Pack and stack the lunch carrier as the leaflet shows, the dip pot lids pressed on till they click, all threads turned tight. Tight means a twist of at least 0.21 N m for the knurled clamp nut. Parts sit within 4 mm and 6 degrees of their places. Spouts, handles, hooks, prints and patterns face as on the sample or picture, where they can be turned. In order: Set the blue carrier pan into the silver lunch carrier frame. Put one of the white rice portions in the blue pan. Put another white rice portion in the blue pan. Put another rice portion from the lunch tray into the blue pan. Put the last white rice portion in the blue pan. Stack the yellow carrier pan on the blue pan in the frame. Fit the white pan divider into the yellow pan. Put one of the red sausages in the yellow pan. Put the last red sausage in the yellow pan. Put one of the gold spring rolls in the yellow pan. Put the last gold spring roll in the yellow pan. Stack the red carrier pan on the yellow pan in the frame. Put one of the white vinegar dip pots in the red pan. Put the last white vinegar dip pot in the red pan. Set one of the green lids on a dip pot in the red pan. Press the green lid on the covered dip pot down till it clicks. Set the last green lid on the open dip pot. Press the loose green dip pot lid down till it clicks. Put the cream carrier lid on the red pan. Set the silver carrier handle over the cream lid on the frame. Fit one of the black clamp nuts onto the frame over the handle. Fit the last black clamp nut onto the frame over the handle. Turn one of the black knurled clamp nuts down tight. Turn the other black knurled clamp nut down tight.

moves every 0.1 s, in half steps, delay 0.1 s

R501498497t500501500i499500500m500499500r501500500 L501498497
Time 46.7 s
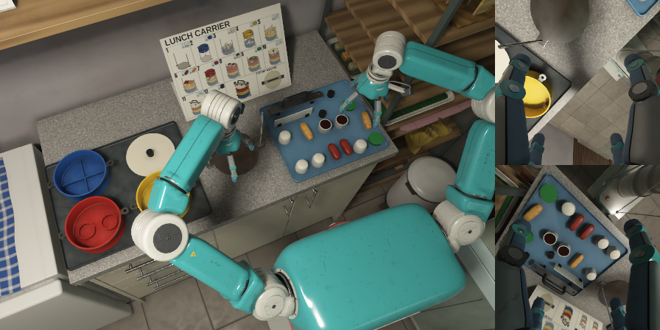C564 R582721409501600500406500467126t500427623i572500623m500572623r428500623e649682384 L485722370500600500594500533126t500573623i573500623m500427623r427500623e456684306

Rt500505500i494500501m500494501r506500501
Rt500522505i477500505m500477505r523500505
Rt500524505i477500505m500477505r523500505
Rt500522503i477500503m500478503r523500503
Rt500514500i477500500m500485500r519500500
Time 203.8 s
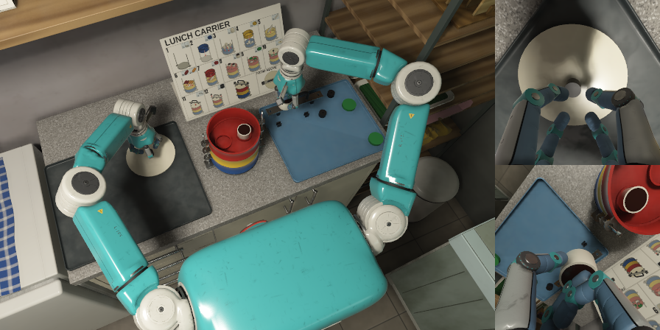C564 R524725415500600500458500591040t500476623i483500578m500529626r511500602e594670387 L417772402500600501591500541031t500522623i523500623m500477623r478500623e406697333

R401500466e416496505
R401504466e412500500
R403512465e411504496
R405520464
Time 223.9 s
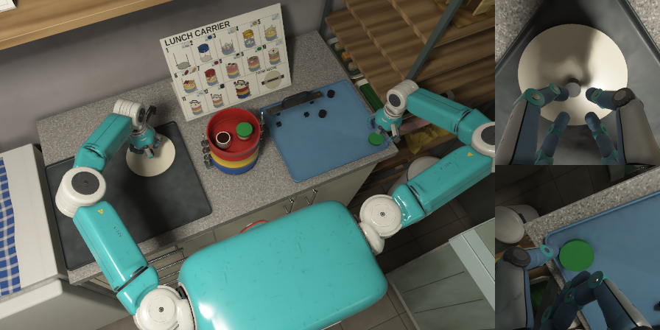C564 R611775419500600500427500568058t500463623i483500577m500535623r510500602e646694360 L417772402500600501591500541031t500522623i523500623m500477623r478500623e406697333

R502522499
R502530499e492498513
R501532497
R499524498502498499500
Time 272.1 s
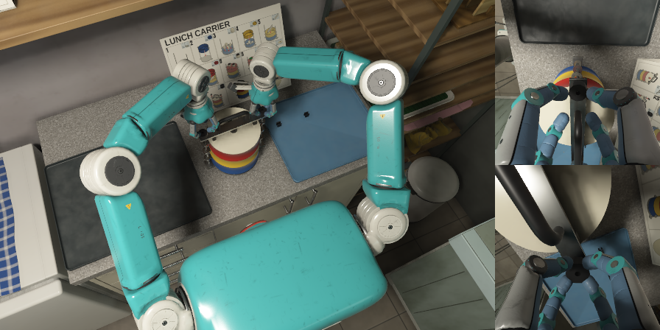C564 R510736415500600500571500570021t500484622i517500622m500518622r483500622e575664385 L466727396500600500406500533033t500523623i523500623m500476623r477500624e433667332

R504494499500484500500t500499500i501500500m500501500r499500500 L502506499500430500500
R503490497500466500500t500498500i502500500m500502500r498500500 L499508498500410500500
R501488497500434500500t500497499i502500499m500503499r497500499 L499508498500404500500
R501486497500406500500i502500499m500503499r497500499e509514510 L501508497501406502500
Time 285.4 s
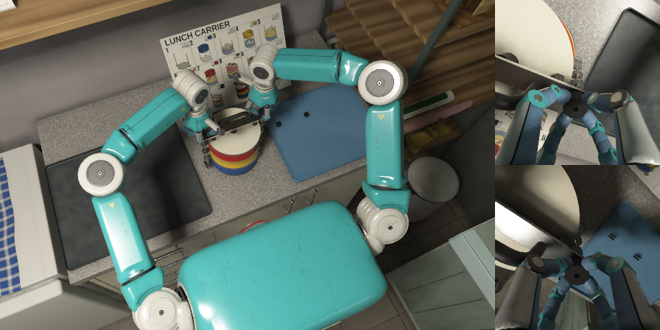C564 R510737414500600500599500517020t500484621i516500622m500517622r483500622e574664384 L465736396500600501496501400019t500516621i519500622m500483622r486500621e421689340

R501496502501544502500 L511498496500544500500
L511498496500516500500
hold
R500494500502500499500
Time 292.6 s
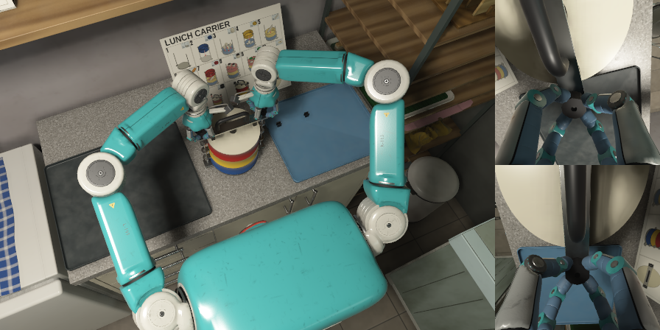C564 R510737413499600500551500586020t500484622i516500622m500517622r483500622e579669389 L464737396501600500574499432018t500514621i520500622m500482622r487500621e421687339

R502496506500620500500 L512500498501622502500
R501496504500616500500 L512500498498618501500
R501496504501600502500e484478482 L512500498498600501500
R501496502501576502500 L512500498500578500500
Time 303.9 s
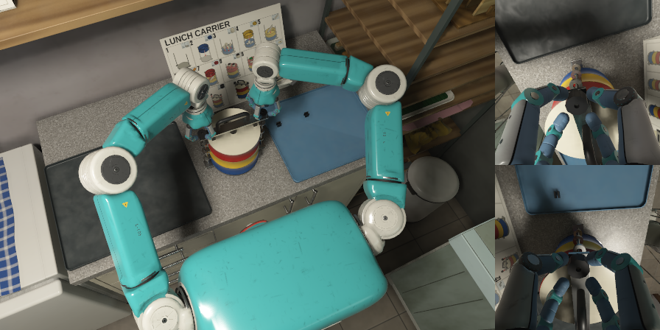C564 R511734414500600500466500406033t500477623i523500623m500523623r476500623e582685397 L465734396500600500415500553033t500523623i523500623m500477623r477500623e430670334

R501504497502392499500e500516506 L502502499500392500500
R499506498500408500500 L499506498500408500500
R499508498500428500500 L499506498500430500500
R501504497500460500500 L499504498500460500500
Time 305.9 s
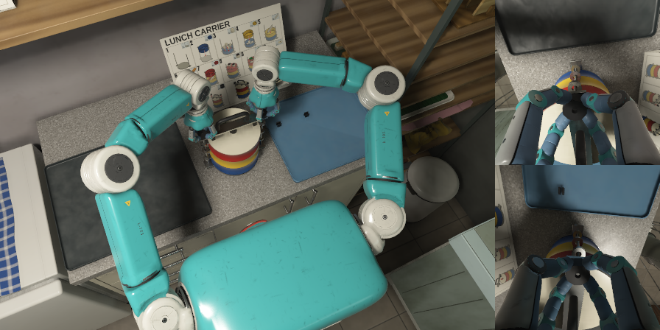C564 R511737413500600500461500408020t500484621i517500622m500517622r483500622e582687397 L465737397500600500418500558020t500514621i518500622m500481622r484500622e430671335

R499496498500614500500e498482492 L500496494498614501500t500472477m500543461
R499496498500612500500 L500496492498612501500t500473478m500543460
R499496498500612500500 L500496492500612500500r541500459e487514504
R501496497502614499500 L498496492500614500500e489514504
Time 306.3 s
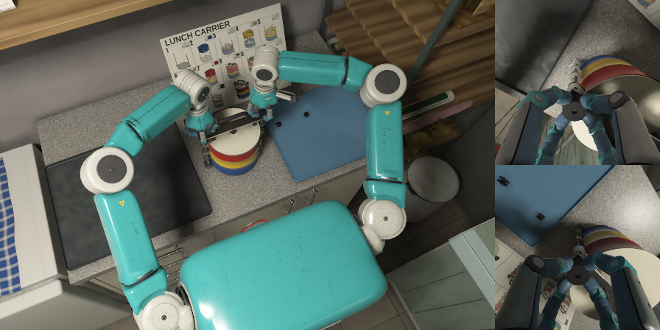C564 R510737413500600499405500468020t500484621i517500622m500517622r483500621e582683396 L466737397501600500489500599020t500513620i517500621m500480622r485500622e427676336

R501496497502614499500 L498496492501614502500e489516505
R502496499500612500500 L496496495501614502500e489518505
R502496499500614500500 L494496495500614500500
R502496499500614500500e496478489 L494496495500614500500
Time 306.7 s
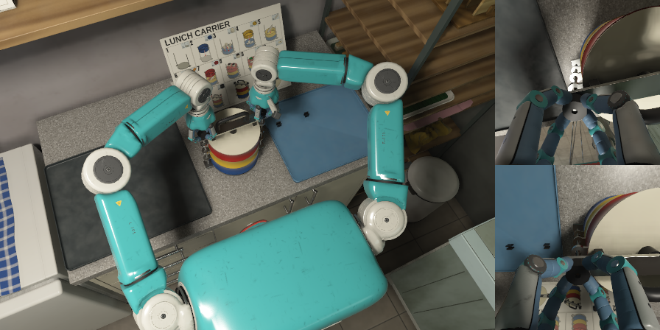C564 R510737413500600500413500549020t500484621i517500622m500518622r483500621e581680394 L466737396500600500567500574020t500514620i517500621m500480622r485500622e425680337

R502496499500614500500 L495496497500614500500
R503496501500612500500 L496498499500612500500
R503496501501596502500 L498496501501596502500i457500460m499542461r540500460
R503496501502576499500e497482490 L498496501500576500500
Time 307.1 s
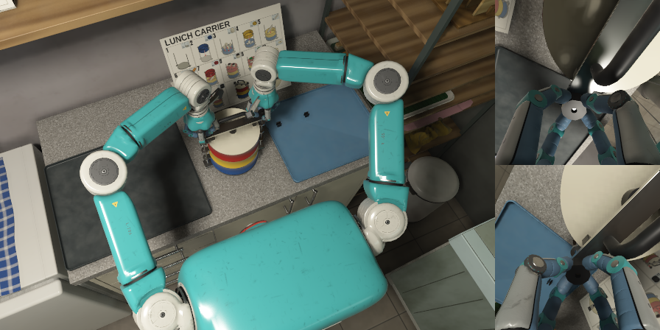C564 R510737413500600500477500597020t500484621i517500622m500517622r483500621e580676392 L465737396500600500600500502019t500514621i519500622m500481622r486500621e423684339

R503494503500554500500 L500496500500554500500
R503494503500538500500 L501496497500538500500
R503494503500526500500 L503496497500524500500
R503496501502516499500 L503496497498516501500t500473479m499542461r538500462
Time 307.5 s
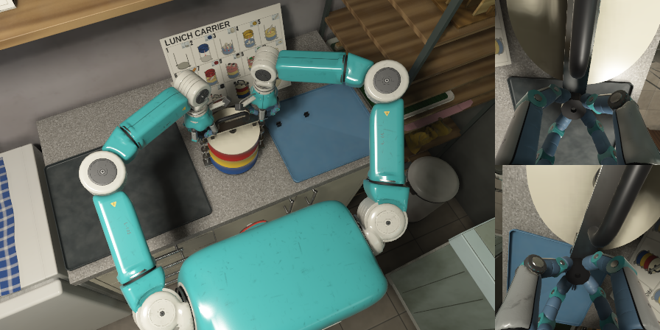C564 R510737413500600499512501599020t500484622i516500622m500517622r483500621e580673391 L465737396500600501595500467019t500514620i520500622m500481622r487500621e422686339

hold
hold
R503494501500514500500
R503494501500526500500
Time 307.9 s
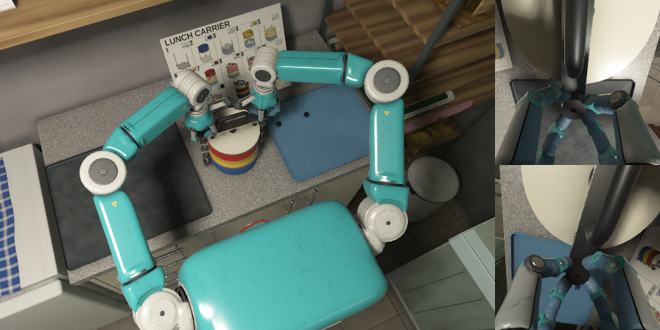C564 R510737413500600500517500599020t500484621i516500622m500517622r483500621e579673391 L465737397499600500593501464019t500514620i520500622m500481622r487500621e422686339

R501494502500536500500
R501494502501542502500e496488493
R501494502503536501500
R501494504499528498500
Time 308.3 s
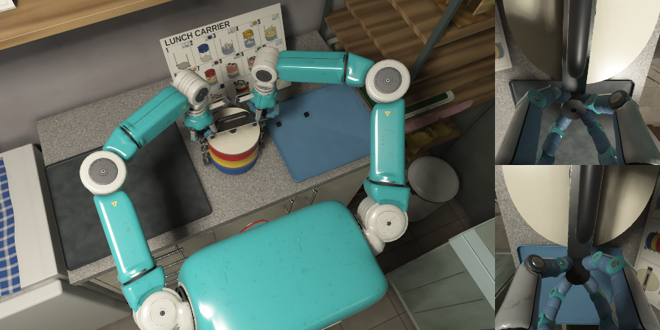C564 R511737413499600500538500592020t500484622i516500622m500517622r483500621e580672390 L465737397501600500594499465019t500514620i520500622m500482622r487500621e422687339

R501494504499522496500
R501494504499518496500
Li456500458
Ri460500461
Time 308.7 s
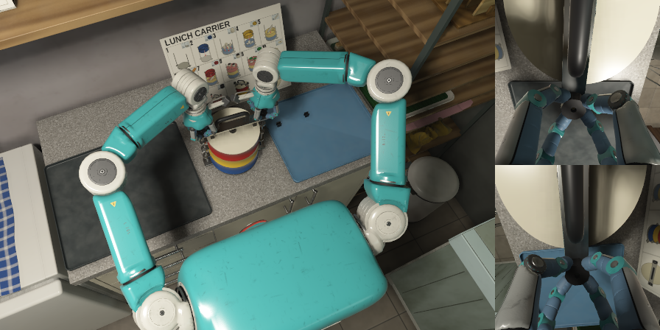C564 R510737413497600500547501588020t500483622i515500621m500517622r483500622e580671390 L465737397502600500593498464019t500514620i520500622m500482622r487500621e421687339

hold
hold
Rt500518490i476500485m500474484r526500485 Lt500485491i472500483m500526484r523500484
Rt500499500i499500500m500499500r501500500 L504494492t500501500i499500500m500501500r501500500
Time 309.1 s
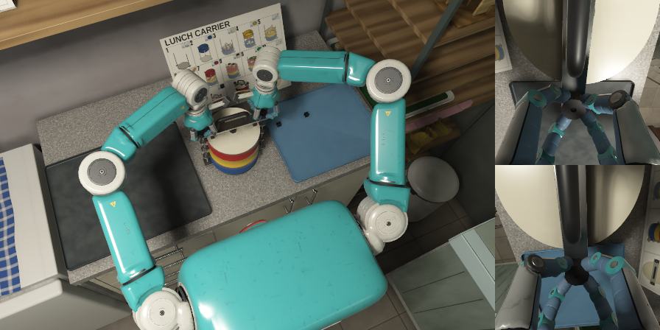C564 R510737413498600500548501588020t500483622i515500621m500517622r482500622e580671390 L465737397501600500593499464019t500514620i520500622m500481622r487500621e421687339

R503492501t500499500i501500500m500501500r499500500 Lt500502500i501500500m500499500r499500500
Rt500498500i502500500m500502500r498500500 L505496494499502503500t500502500i502500500m500498500r498500500
Rt500498499i503500499m500503499r498500499 Lt500503500i502500500m500498500r497500500
R501492497t500493500i509500500m500509500r494500500 L503492495t500508501i506500500m500493500r488500500
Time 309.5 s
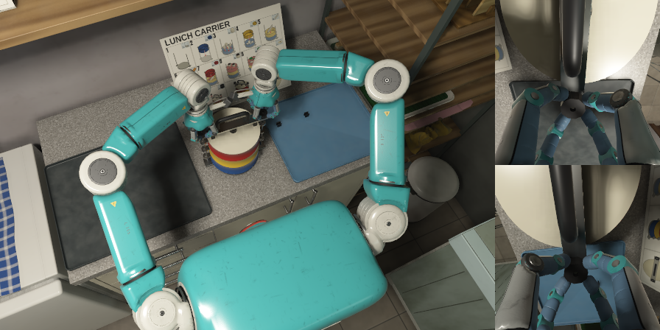C564 R511737414499600500549500587026t500479623i518500622m500519622r479500623e579671390 L465737396500600500593500462025t500517621i523500623m500478622r485500622e422686339

R501474497t500491500i510500500r493500500 L501472497t500509502i507500500m500492500r488500501
R501450497t500494501i508500501m500507501 L499448496t500508501i505500500r490500501
R512426498500496500500 L493426490500496500500t500505501i501500500m500498500e505462484
R530414501500490500500i502500501 L480416481500490500500
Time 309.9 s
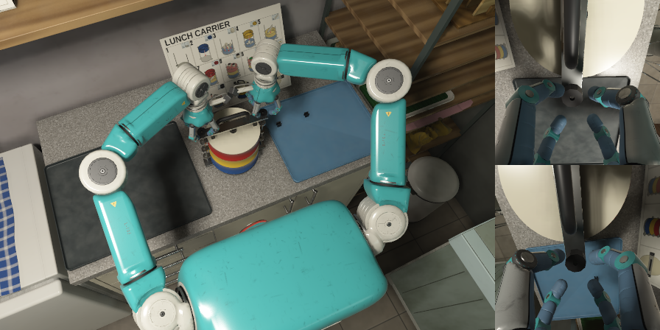C564 R511730414500600500549500587042t500471623i527500622m500527623r473500623e579669388 L465730396500600500593500463041t500526622i529500623m500471623r474500623e423684339

R561434506500478500500 L457434461500478500500r498500500
R585466511500470500500e572496488 L434464443500468500500t500501500
R596486514499466498500m500501500e580504488 L424484438500466500500
R591490511500468500500e576510489 L429490438500468500500
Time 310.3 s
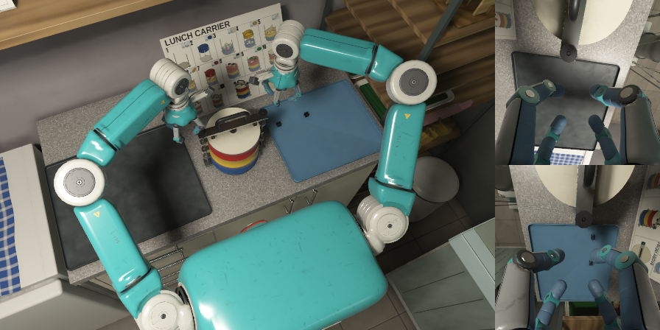C564 R525718416500600500533500594043t500471623i528500623m500528623r472500623e590666385 L454718387500600500598500480043t500528623i529500623m500471623r471500623e415676330

R569492508500476500500 L448492453500476500500
R544494505500484500500 L468492470498484501500
R521496502 L483496486498492501500
R506496500499498498500 L496498495
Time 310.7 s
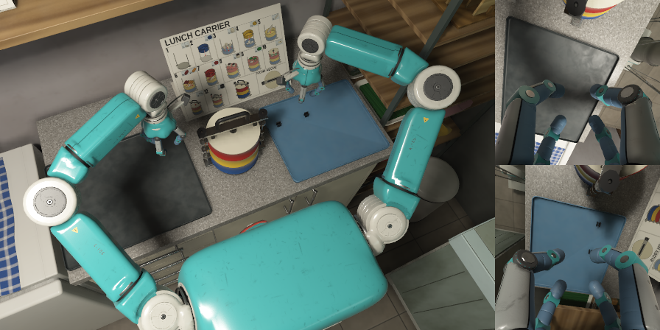C564 R538717418499600500517500598044t500471623i528500623m500529623r472500623e602668383 L443717378500600500600500496043t500528623i529500623m500472623r471500623e404675320

hold
L501496497
R501498497
hold
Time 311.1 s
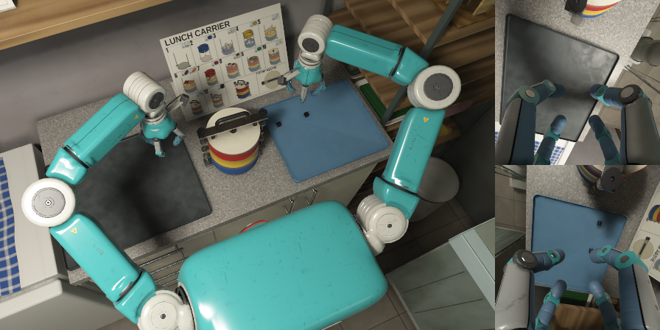C564 R539717418500600500517500599044t500471623i528500623m500529623r472500623e603668383 L443717378500600500600500496043t500528623i529500623m500472623r471500623e403675320

hold
hold
hold
hold
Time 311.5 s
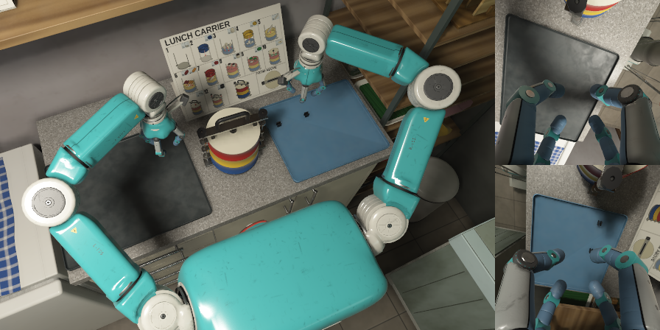C564 R539717418500600500517500599044t500471623i528500623m500529623r472500623e603668383 L443717378500600500600500496043t500528623i529500623m500472623r471500623e403675320

hold
hold
hold
hold
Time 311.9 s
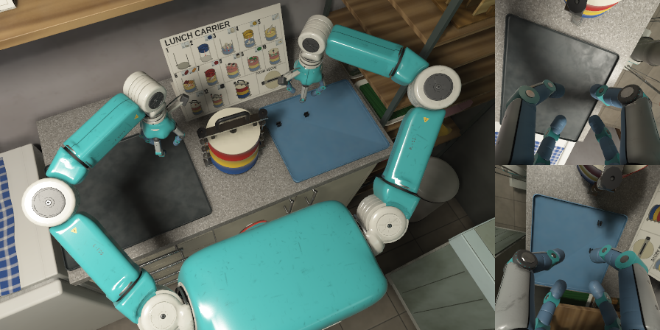C564 R539717418500600500517500599044t500471623i528500623m500529623r472500623e603668383 L443717378500600500600500496043t500528623i529500623m500472623r471500623e403675320

done
